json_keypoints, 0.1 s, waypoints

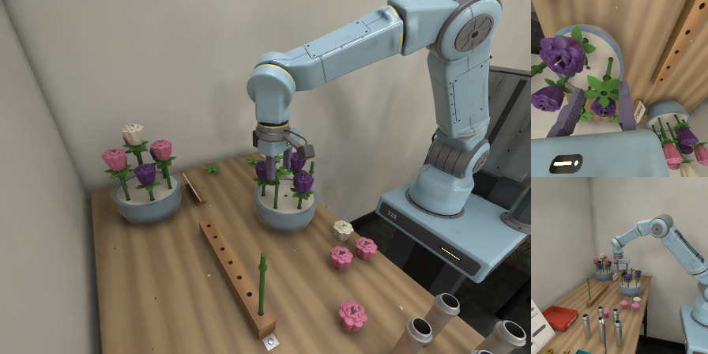R 596 -137 182, -2 5 -100, 94 35 0, 51. Base. Camera 870 260 482, -45 -71 -54, -85 52 3
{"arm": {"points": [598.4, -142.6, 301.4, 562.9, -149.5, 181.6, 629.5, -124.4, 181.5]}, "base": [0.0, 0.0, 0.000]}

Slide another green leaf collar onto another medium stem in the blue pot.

{"arm": {"points": [598.3, -142.6, 296.2, 565.1, -148.7, 176.4, 627.3, -125.2, 176.4]}, "base": [0.0, -0.3, 0.000]}
